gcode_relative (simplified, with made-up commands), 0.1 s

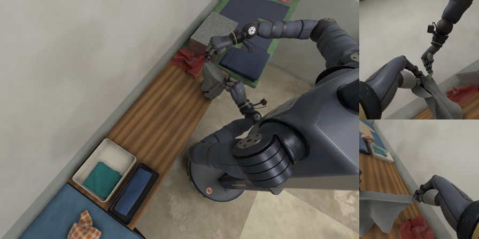R 528 -83 233, 17 41 -89, 34 83 45, 0, tips 14 47 125, 24 50 126, 4 44 124, -10 43 56, -22 42 51. L 374 -74 223, 91 -4 -40, -40 1 -91, 0, tips 14 -39 125, 22 -49 125, 8 -50 126, -11 -43 56, -22 -42 51. Base. Camera 155 435 876, 27 -28 -92, -60 -80 7

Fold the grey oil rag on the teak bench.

T1 G91 G1 X-4.0 Y4.1 Z9.0 A2.6 B-0.8 C2.5 S0.0
T2 G91 G1 X-4.3 Y3.2 Z10.3 A0.1 B-0.5 C0.4 S0.0
